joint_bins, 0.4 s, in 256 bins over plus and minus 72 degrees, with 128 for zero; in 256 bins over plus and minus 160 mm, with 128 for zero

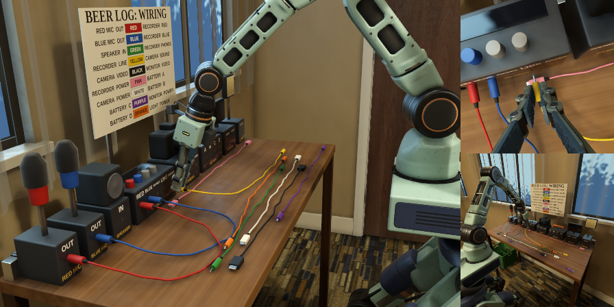R joints -14 31 0 103 -10 27 22, 602 116 66, 34 0 -94, -1 -100 0, 11. Torso joints 280. Base. Camera 87 1077 480, 35 -89 -30, -93 -35 -3

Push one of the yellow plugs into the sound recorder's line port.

129 130 128 125 128 129 127 0 128 128 128 128
